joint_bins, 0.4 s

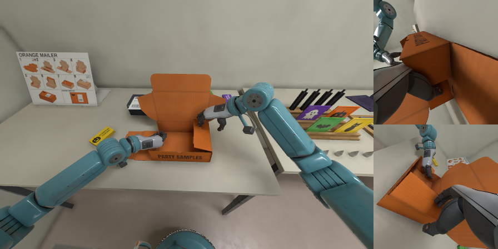R joints 59 23 -40 102 60 -81 -28, 542 -64 112, 21 -1 -98, 24 97 4, 63, tips 15 10 125, 21 90 125, 4 84 125. L joints 20 44 -31 119 39 -32 -68, 535 168 38, 87 2 -49, -2 100 0, 0, tips 15 -39 124, 20 -52 126, 6 -50 125. Torso joints 229. Base. Head 5 47. Camera 180 7 502, 68 6 -73, 9 -100 0

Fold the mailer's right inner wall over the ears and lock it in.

131 118 115 92 147 137 62 168 128 130 128 128 124 128 128 126 128 129 128 128 128 129 125 130 0 128 128 128 128 128 128 128 128 128 128 128 128 128 128 128
